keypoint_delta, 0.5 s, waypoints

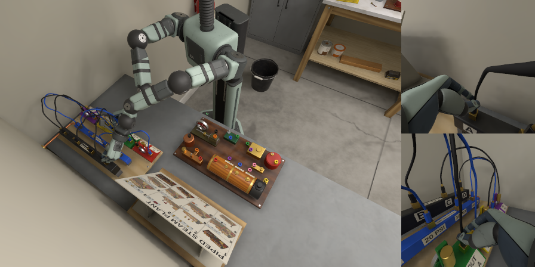R -480 911 593, -26 61 -75, -95 -1 32, 0, tips 16 32 105, 13 46 106, 6 38 53, -8 36 47. L -463 834 384, -74 65 -16, -21 0 98, 0, tips 16 -30 105, 14 -44 106, 5 -38 52, -8 -36 47. Base. Camera 994, -4 86 52, 100 5 0

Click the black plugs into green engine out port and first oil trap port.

R500501498501501501501501501t498513495i503486495m500500502r500500503 L500502500499501506501501497t498487495i502511495m500501502r500500503 B500500500
